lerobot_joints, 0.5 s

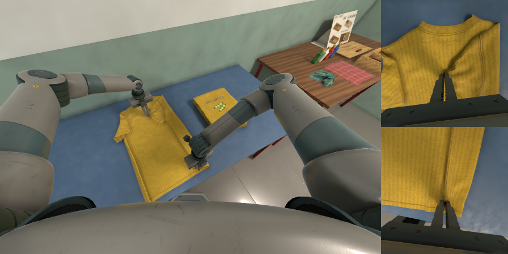R joints 78 13 -124 127 -123 70 -88, 337 -37 16, 0 0 -100, 52 -85 0, 8. L joints 82 33 -116 69 95 -59 68, 698 302 19, 0 -1 -100, 53 -85 1, 5. Torso joints 800. Base. Head 0 56. Camera 127 1 713, 56 0 -83, 0 -100 0
{"right_j1.pos": 77.8, "right_j2.pos": 13.3, "right_j3.pos": -123.6, "right_j4.pos": 126.9, "right_j5.pos": -123.2, "right_j6.pos": 70.2, "right_j7.pos": -88.1, "right_grip.pos": 6, "left_j1.pos": 82.1, "left_j2.pos": 33.2, "left_j3.pos": -115.9, "left_j4.pos": 69.4, "left_j5.pos": 94.6, "left_j6.pos": -58.9, "left_j7.pos": 68.3, "left_grip.pos": 4, "t1.pos": 800.0, "forward.pos": 0.0, "left.pos": 0.0, "turn_left.pos": 0.0, "pan.pos": 0.0, "tilt.pos": 56.0}

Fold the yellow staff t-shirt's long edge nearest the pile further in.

{"right_j1.pos": 78.0, "right_j2.pos": 14.5, "right_j3.pos": -123.9, "right_j4.pos": 126.9, "right_j5.pos": -123.6, "right_j6.pos": 69.3, "right_j7.pos": -89.1, "right_grip.pos": 2, "left_j1.pos": 81.7, "left_j2.pos": 32.4, "left_j3.pos": -115.5, "left_j4.pos": 68.2, "left_j5.pos": 95.0, "left_j6.pos": -59.2, "left_j7.pos": 67.9, "left_grip.pos": 0, "t1.pos": 799.8, "forward.pos": -0.1, "left.pos": 0.0, "turn_left.pos": 0.0, "pan.pos": 0.2, "tilt.pos": 56.0}
